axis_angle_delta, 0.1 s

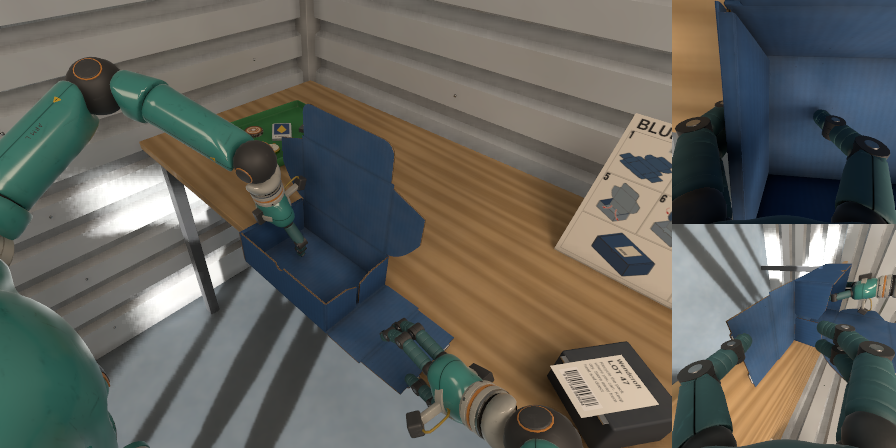R 508 -258 866, 18 84 -52, 0 53 85, 72, tips 0 -45 146, 12 44 146, -12 44 146. L 570 104 823, 26 7 -96, 0 -100 -7, 67, tips 0 42 145, 12 -42 147, -12 -42 147. Base. Camera 198 -435 1424, 52 55 -65, 73 -69 0

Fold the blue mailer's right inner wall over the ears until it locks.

right position: -0.1 -1.0 -0.4; rotation: 0.92 -0.20 -0.34 1.4; gripper: 7.2; thumb: 0.0 0.0 0.0; index: 0.0 0.0 0.0; middle: 0.0 0.0 0.0
left position: -0.1 0.0 -1.3; rotation: 0.95 0.32 0.02 2.1; gripper: 7.8; thumb: 0.0 1.1 0.1; index: 0.0 0.0 0.0; middle: 0.0 0.1 0.0
base: 0.0 0.0 0.0
